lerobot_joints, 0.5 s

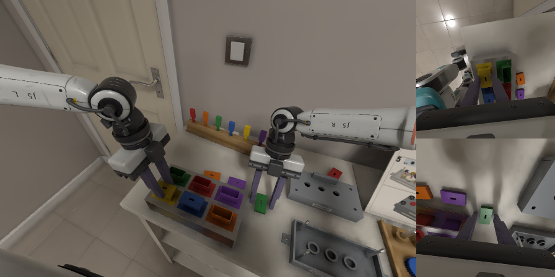R joints 97 12 -120 76 -57 75 -125, 425 -64 18, -34 1 -94, -5 -100 0, 46. L joints 120 60 -124 129 -77 67 -35, 343 204 102, -1 -17 -99, 99 -12 1, 31. Torso joints 391. Base. Camera 146 23 505, 70 21 -68, 28 -96 0
{"right_j1.pos": 97.2, "right_j2.pos": 12.3, "right_j3.pos": -119.8, "right_j4.pos": 76.1, "right_j5.pos": -57.3, "right_j6.pos": 75.4, "right_j7.pos": -124.9, "right_grip.pos": 36, "left_j1.pos": 119.8, "left_j2.pos": 59.7, "left_j3.pos": -123.9, "left_j4.pos": 128.8, "left_j5.pos": -77.5, "left_j6.pos": 66.9, "left_j7.pos": -34.7, "left_grip.pos": 24, "t1.pos": 390.6, "forward.pos": 0.0, "left.pos": 0.0, "turn_left.pos": 0.0}

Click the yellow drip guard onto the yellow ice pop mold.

{"right_j1.pos": 97.4, "right_j2.pos": 12.4, "right_j3.pos": -119.7, "right_j4.pos": 76.2, "right_j5.pos": -57.2, "right_j6.pos": 75.6, "right_j7.pos": -124.9, "right_grip.pos": 36, "left_j1.pos": 118.2, "left_j2.pos": 60.7, "left_j3.pos": -121.3, "left_j4.pos": 129.1, "left_j5.pos": -77.6, "left_j6.pos": 68.5, "left_j7.pos": -34.4, "left_grip.pos": 17, "t1.pos": 388.8, "forward.pos": 0.1, "left.pos": 0.0, "turn_left.pos": 0.0}
